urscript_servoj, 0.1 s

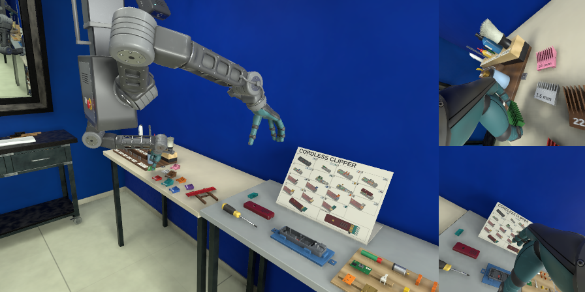R joints 38 126 -49 124 106 -34 8, 392 -509 1281, 0 0 -100, 100 0 0, 96, tips 15 -12 123, 21 106 124, 4 106 125, -13 107 122. L joints -18 21 -20 114 -26 -107 81, 282 325 906, -31 14 -94, -39 -92 -1, 27, tips 15 -18 124, 15 -76 125, 6 -44 64, -10 -42 57. Torso joints 558. Base. Camera -246 -1175 1534, 53 79 -30, 83 -55 3
servoj([0.6599, 2.2006, -0.8566, 2.1610, 1.8520, -0.5963, 0.1411]) # right
rq_move(0) # right
set_thumb([0.015, -0.012, 0.123]) # right
set_index([0.021, 0.106, 0.124]) # right
set_middle([0.004, 0.106, 0.125]) # right
set_ring([-0.013, 0.107, 0.122]) # right
servoj([-0.3196, 0.3612, -0.3493, 1.9831, -0.4617, -1.8669, 1.4064]) # left
rq_move(184) # left
set_thumb([0.015, -0.018, 0.124]) # left
set_index([0.015, -0.076, 0.125]) # left
set_middle([0.006, -0.044, 0.064]) # left
set_ring([-0.010, -0.042, 0.057]) # left
set_torso([0.558])
set_base([0.000, 0.000, 0.0000])

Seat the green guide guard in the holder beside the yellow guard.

servoj([0.6599, 2.2011, -0.8575, 2.1618, 1.8513, -0.5957, 0.1414]) # right
servoj([-0.3963, 0.4341, -0.2510, 2.1332, -0.4201, -1.8530, 1.4266]) # left
rq_move(223) # left
set_thumb([0.016, -0.031, 0.122]) # left
set_index([0.017, -0.063, 0.123]) # left
set_middle([0.006, -0.045, 0.062]) # left
set_ring([-0.011, -0.043, 0.056]) # left
set_base([0.000, 0.000, 0.0003])
